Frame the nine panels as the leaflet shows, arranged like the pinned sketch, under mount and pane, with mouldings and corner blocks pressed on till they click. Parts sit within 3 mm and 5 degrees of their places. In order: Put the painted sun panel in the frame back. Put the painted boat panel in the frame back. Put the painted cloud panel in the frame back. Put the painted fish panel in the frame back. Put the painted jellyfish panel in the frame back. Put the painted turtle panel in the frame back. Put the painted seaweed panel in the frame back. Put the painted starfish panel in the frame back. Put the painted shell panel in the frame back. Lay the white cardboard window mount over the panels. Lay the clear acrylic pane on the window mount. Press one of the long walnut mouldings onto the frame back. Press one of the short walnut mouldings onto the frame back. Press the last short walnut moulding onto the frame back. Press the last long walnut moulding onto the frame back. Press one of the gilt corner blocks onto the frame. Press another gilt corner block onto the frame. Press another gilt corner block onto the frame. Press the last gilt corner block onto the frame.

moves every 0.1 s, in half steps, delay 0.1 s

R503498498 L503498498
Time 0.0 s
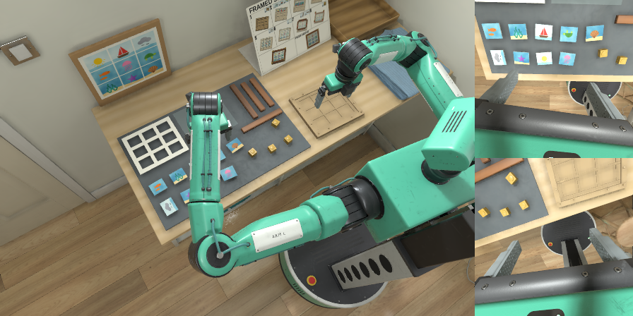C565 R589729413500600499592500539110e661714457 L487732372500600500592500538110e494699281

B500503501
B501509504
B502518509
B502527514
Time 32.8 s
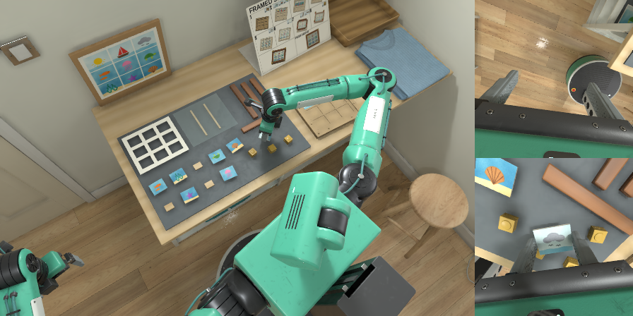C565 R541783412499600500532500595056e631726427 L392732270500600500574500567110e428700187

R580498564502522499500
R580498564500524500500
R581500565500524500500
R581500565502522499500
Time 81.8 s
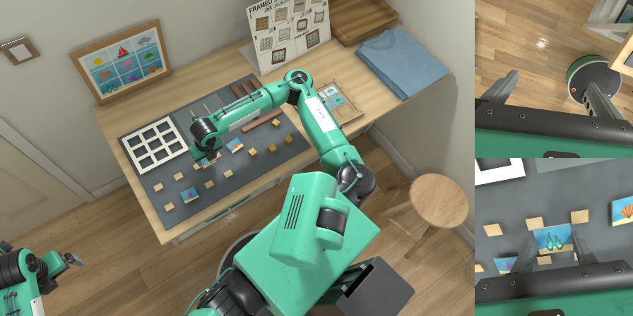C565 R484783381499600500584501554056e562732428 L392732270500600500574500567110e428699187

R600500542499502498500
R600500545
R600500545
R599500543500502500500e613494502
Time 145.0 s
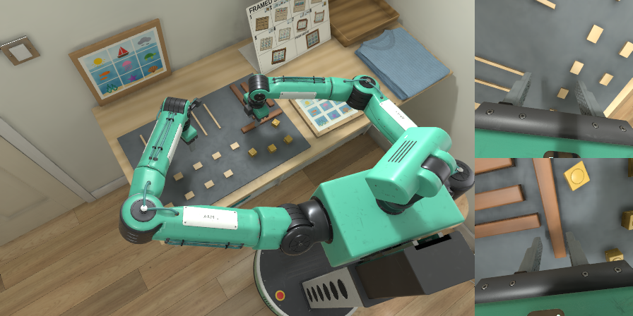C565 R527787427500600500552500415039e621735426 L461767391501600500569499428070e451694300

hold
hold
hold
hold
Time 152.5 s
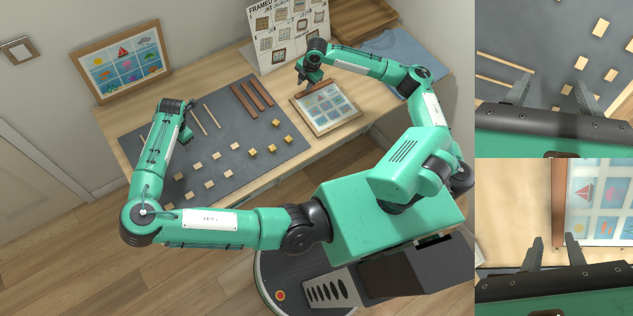C565 R580782466500600500567500426035e670733437 L459766390500600500569500428070e450695299

R461492489500464500500e458488500
R459496487500462500500
R459498487500462500503
R461498489500464500500
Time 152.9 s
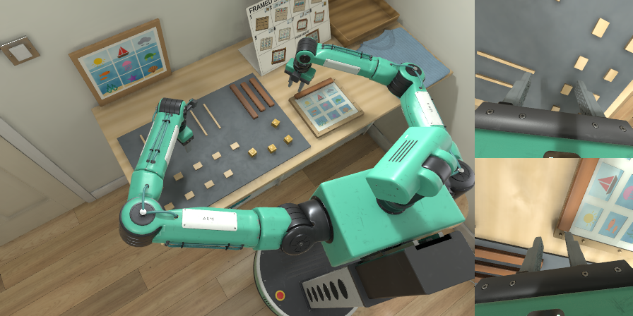C565 R570780464500600500586500449035e661731437 L459766391500600500569500428070e450695299

R461498489500464500500
R461498489501462502500
R461498489501462502500
R461498489500464500500
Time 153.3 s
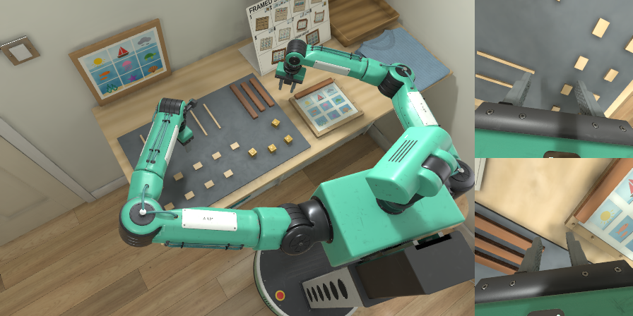C565 R561780462500600500597500475038e652731437 L459766391500600500569500428070e450695299

R459498487500464500500
R459498487501462502500e453490491
R461498489501462502500
R461498489500464500500
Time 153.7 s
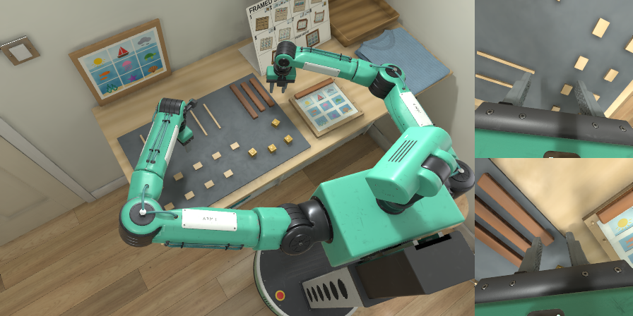C565 R551781460500600500600500504038e642730435 L459767391500600500569500428070e450695299

R459500487500462500500
R459502487501462502500
R459504487501464502500
R462510488500464500500
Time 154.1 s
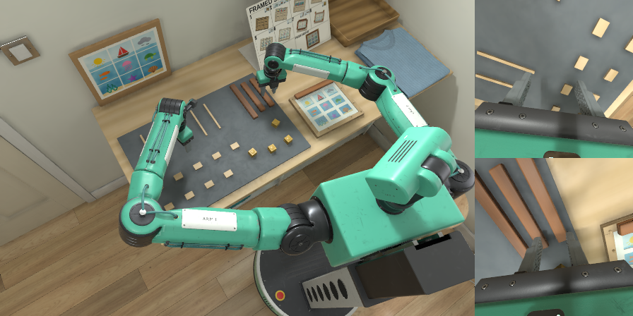C565 R541781457500600500594500533038e633729432 L459766391500600500569500428070e450695299

R468516489500468500500
R477520493500478500500
R488522496503488501500
R499514498
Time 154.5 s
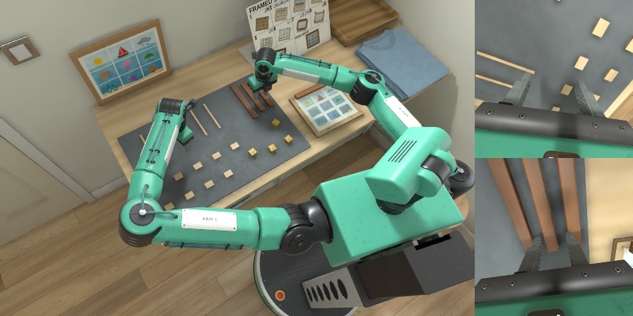C565 R535785456500600499586500552038e624731428 L458766391500600500569500428070e450695299

hold
R503498498500500500500
hold
R502498499
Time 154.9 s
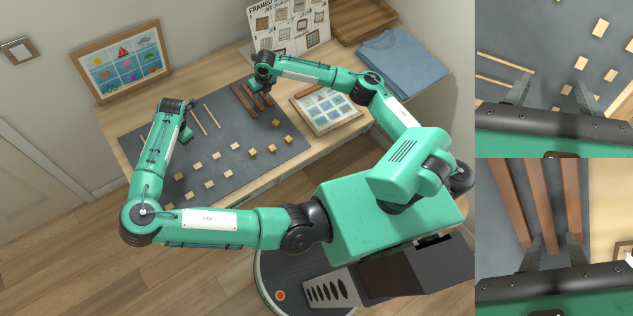C565 R534787456500600500585500553038e624732428 L459766391500600500569500428070e450695299

R496500500
R490504503
R488518503
R489530504
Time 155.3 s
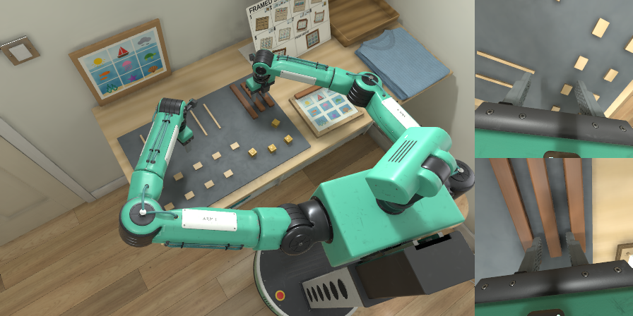C565 R532788456500600500585500553038e622732427 L459766390500600500569500428070e450695299

R495526503
R500518500
R503512498
R503508498
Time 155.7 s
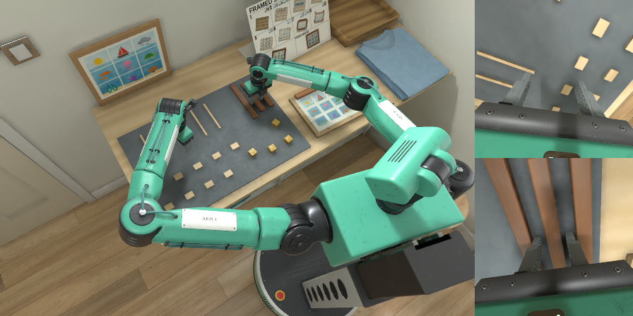C565 R531794457500600500585500553038e619735425 L459766391500600500569500428070e450695299

R502504499498500501500
hold
hold
R503496498500500500477
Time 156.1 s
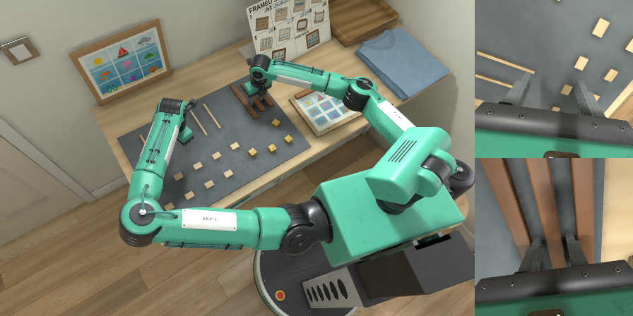C565 R531795457500600499585500553038e619736425 L459766391500600500569500428070e450695299

hold
R503498498
Re493496497
hold
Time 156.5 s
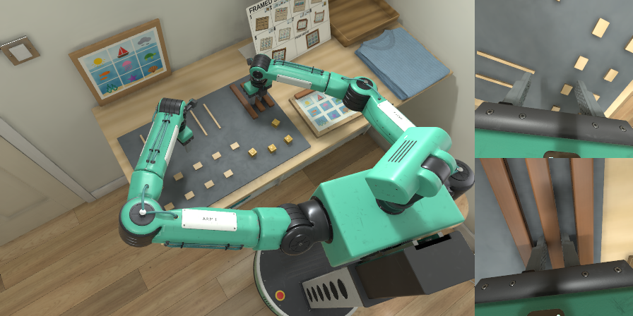C565 R531795457500600499585500553024e619736425 L459766391500600500569500428070e450695299

hold
hold
R503484498
R505466497
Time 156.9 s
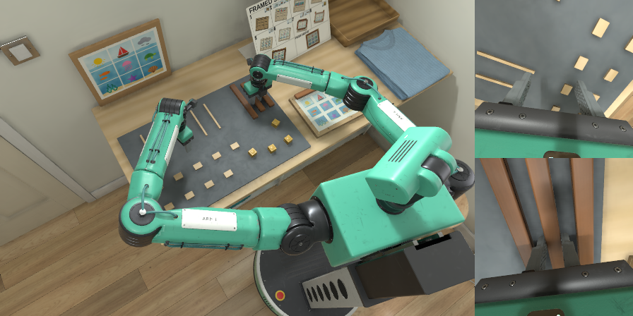C565 R531795457500600499585500553024e619735425 L459766391500600500569500428070e450695299

R521446492
R541432482
R567446471e575478534
R587470462500502500500e594492536
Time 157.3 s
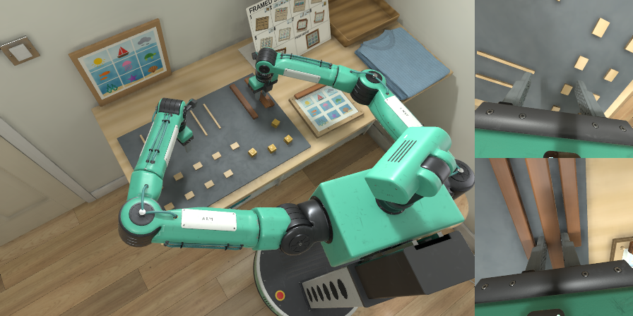C565 R537783454500600500585500553024e625731429 L459766391501600500569500428070e450695299

R597486460e599504532
R598496457499502498500e596508524
R598498457499504498500e595508518
R598500457e592506512
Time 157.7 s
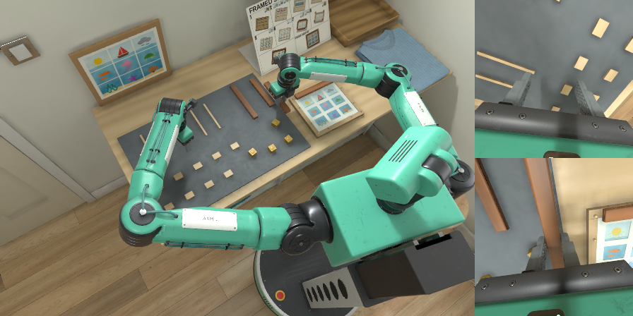C565 R557780445500600501586500551024e648730436 L459766391500600500569500428070e450695299

R598500457497502499500
R596504458
R587520462499502498500
R574534467
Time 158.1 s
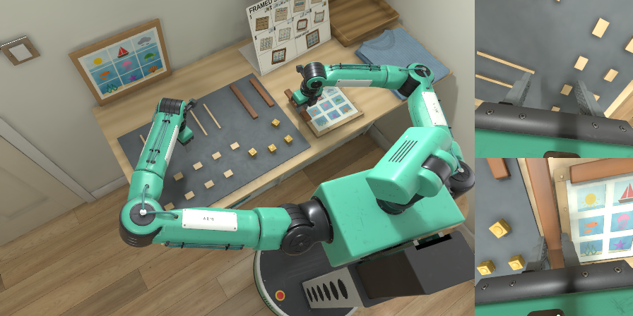C565 R578781436500600500587500550024e669732438 L459766391500600500569500428070e450695299

R546536479500502500500
R520530490
R505518497
hold
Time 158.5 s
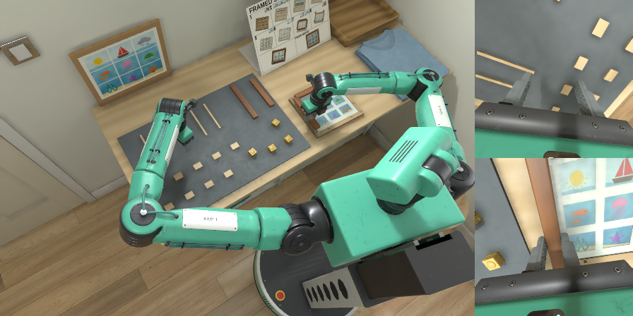C565 R586789432500600500587500549024e679736436 L459766391500600500569500428070e450696299

hold
R503498498
hold
R502504499498500501500
R502508499
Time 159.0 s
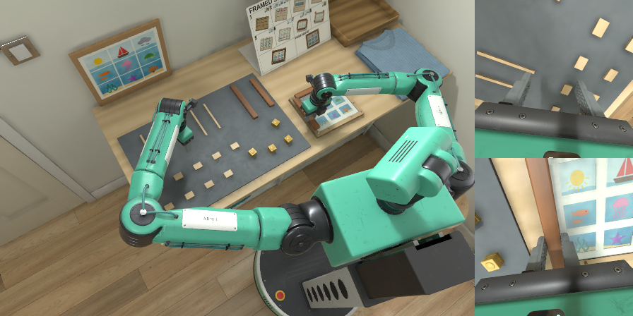C565 R586789432500600500587500549024e679737436 L459766391500600500569500428070e450695299

R503510498
R503510498
R502514499
R502518499
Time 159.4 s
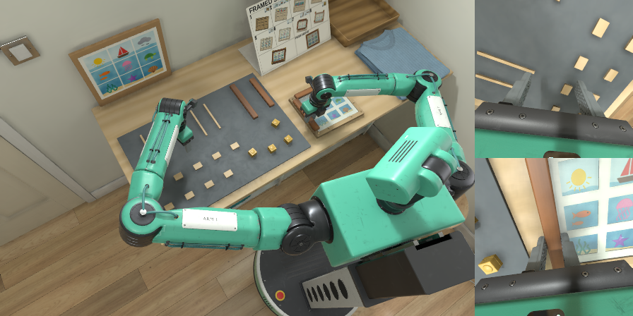C565 R586791432500600499587501549024e679738436 L459766391500600500569500428070e450695299

hold
hold
R503510498
hold
hold
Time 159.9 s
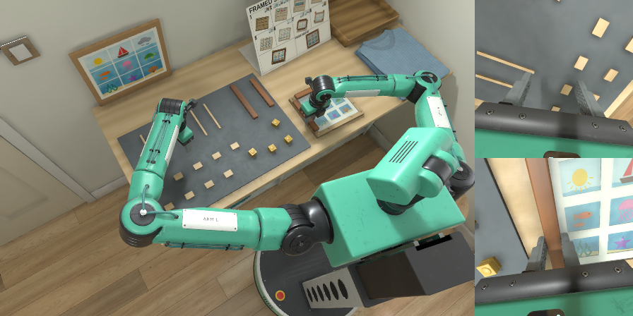C565 R586793432499600500587501549024e679739436 L459766390500600500569500428070e450695299

R503506498
R503504498500500500514
R503502498500500500509
R502496499
hold
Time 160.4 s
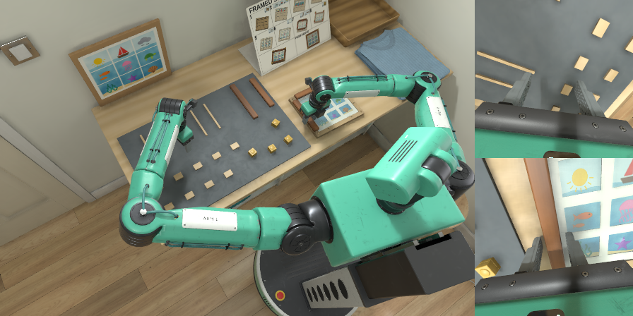C565 R586793432500600500587500549038e679739436 L459767391500600500569500428070e450695299

hold
hold
hold
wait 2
R502484499e497486502
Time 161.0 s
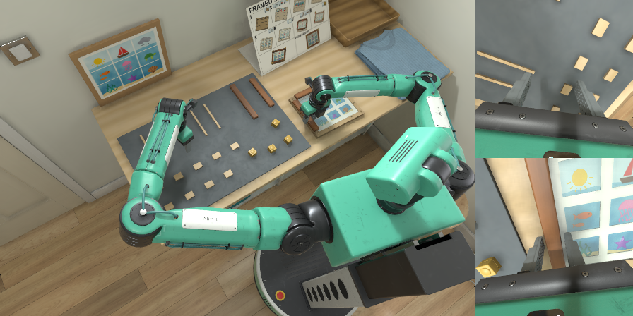C565 R586793432500600500587501549033e679739436 L459766391500600500569500428070e450695299

R498468501
R481450511
R462444525500498500504
R440456541
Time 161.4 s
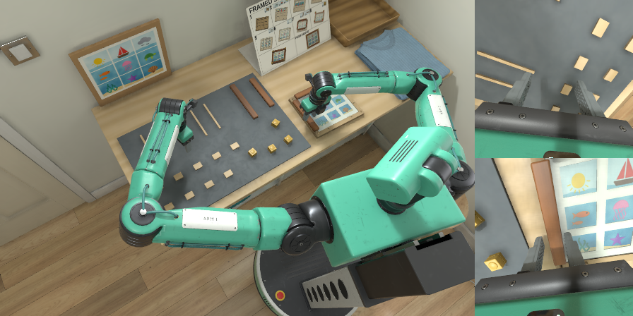C565 R584786433499600500587501549033e677735437 L459766390500600500569500428070e450695299

R422478549500498500503
R416492555500498500500
R416498555500498500500
R416500555501496502500e405488490
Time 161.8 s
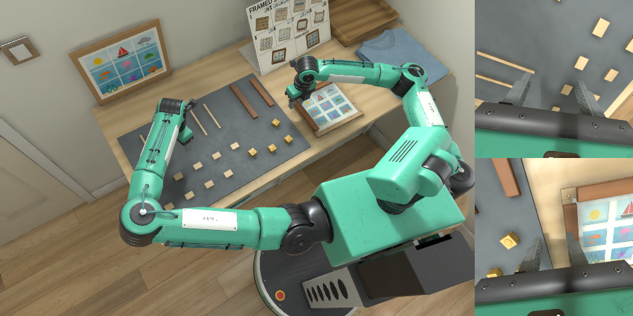C565 R568780445500600499586500550038e661731437 L458767391500600500569500428070e450695299

R418502554
R423510554503498501500
R432520546
R458528528
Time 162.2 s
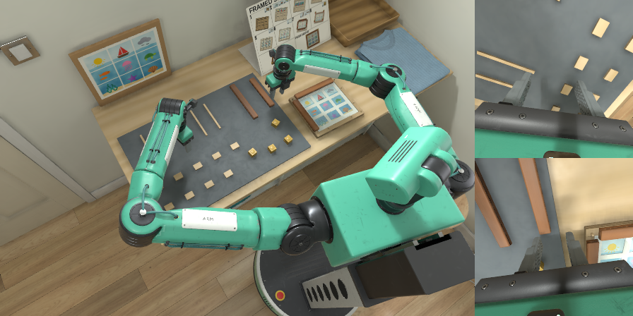C565 R549782457500600499585500552038e640730434 L459766391500600500569500428070e450695299

R484528512
R499516505
hold
hold
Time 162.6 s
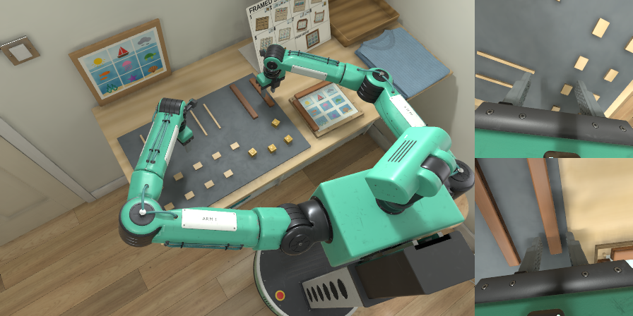C565 R543787461500600500585500552038e632732431 L459766391500600500569500428070e450695299

hold
R498502501
R494506506
R492518507500498500500
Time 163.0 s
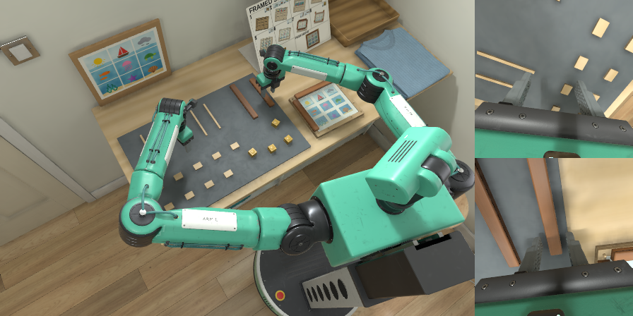C565 R543787462500600500585500552038e631732431 L459766391500600500569500428070e450695299

R494528506
R498526504
R501518502
R502512499
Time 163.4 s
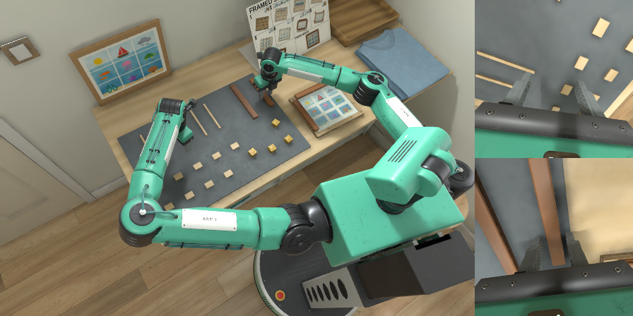C565 R541793463500600500585500553038e628735430 L459767391500600500569500428070e450695299

R503510498
hold
hold
R502496499500500500477
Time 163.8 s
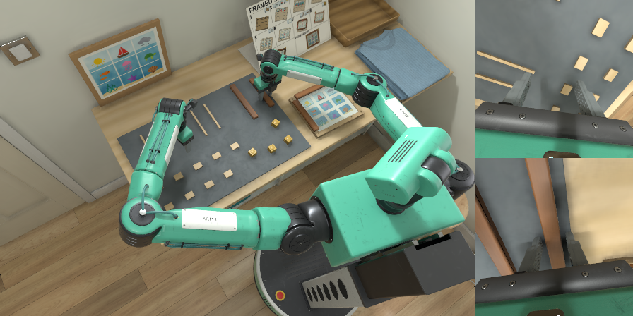C565 R541795463500600500585500553038e628736430 L459766391500600500569500428070e450695299

hold
hold
hold
hold
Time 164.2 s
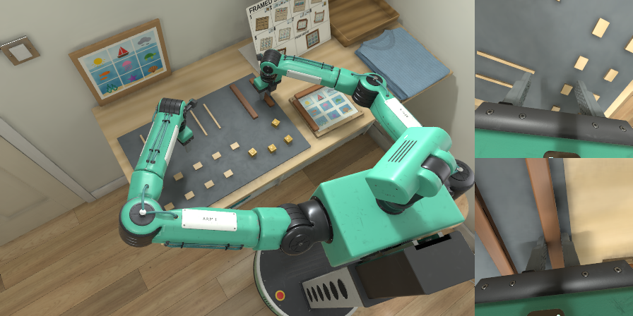C565 R541795463500600500585500553023e628736430 L459766391500600500569500428070e450695299

hold
R503484498
R506468499
R522446498e518472510
R543434497e542462519
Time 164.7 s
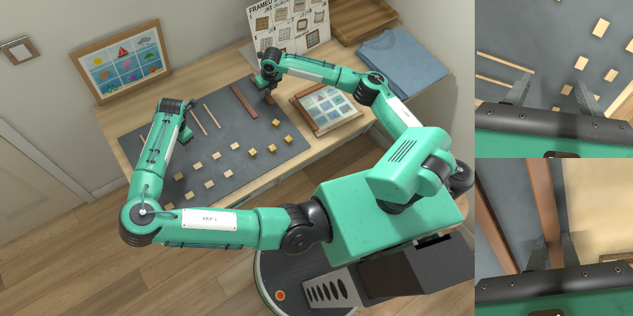C565 R542790463500600500585500553024e629735430 L459766391500600500569500428070e450695299

R570446495
R591468496500502500500
R601486497
R606496497
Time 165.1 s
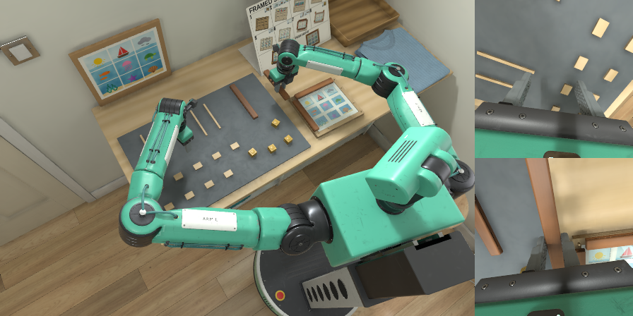C565 R558780463500600501585500552024e645729435 L459766391500600500569500428070e450695299

R607500496497502499500e599504510
R605500495e598502504
R605498495e597506498
R606500497500502500500e598506492
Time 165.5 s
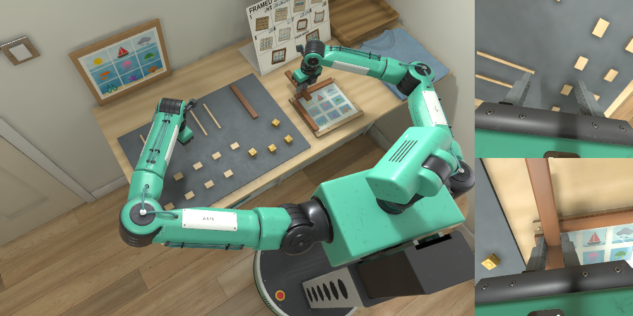C565 R581781462500600500586500552024e668730438 L459766391500600500569500428070e450695299

R606500497e593502488
R606500497e590504483
R606498497e592498477
R605500495499502498500
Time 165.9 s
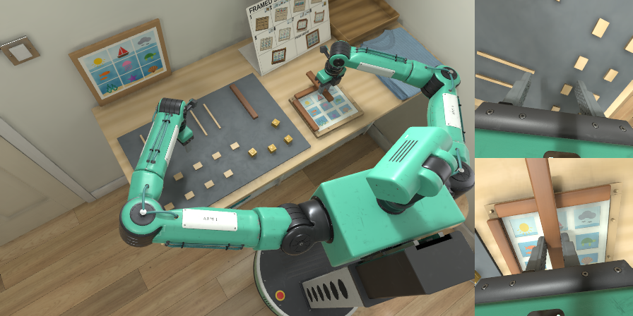C565 R604781461499600500586500551023e691731435 L459766391500600500569500428070e450695299

R605500495
R603506496
R592520498500502500500
R576532498
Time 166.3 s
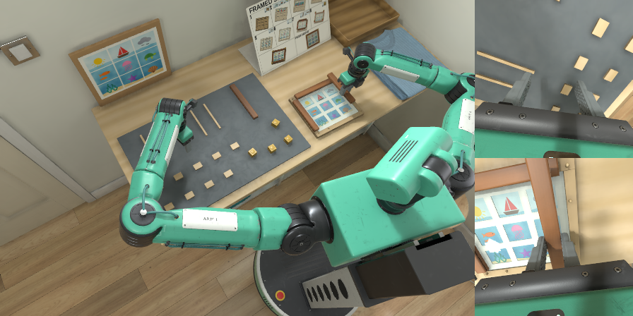C565 R627782460500600500587500550023e711731427 L459766390500600500569500428070e450696299

R547536497
R518530499
R503516498
hold
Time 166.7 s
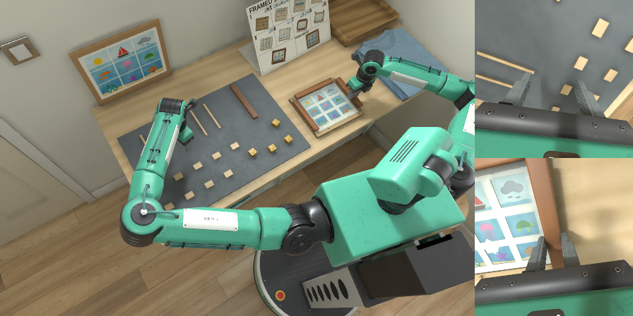C565 R635789460500600500587500549024e720734422 L459766391500600500569500428070e450695299

hold
hold
R502502496
R502508496
R501510497
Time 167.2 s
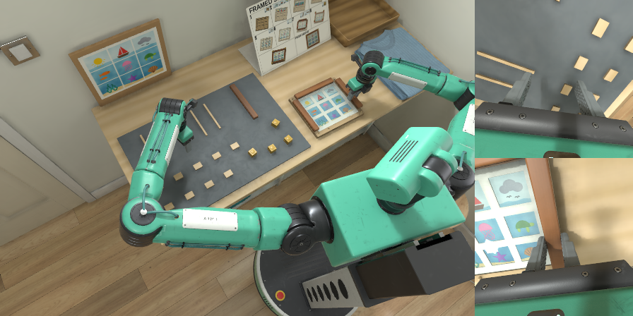C565 R635790460500600500587500549024e720734421 L459766391500600500569500428070e450695299

R502510499
R502514499e498500501
R501518497
R501512497
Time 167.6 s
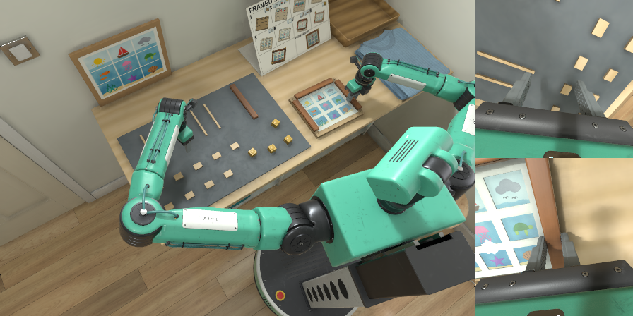C565 R635793460500600500587500549024e720734421 L459766391500600500569500428070e450695299

R502512496498500501500
hold
hold
R503508498
R502504499500500500515
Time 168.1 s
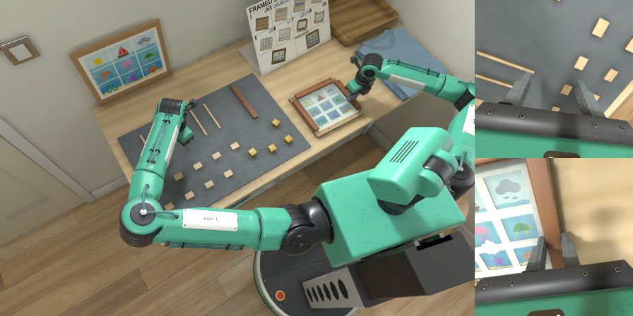C565 R635793460499600500587500549024e720734421 L459766390500600500569500428070e450695299

R502502499500500500509
R502500499
hold
R502496496
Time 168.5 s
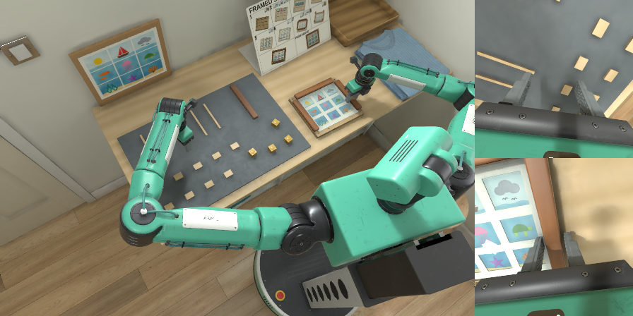C565 R635793460500600500587500549033e720735421 L459766391500600500569500428070e450695299

hold
hold
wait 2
R501484497
R496466498
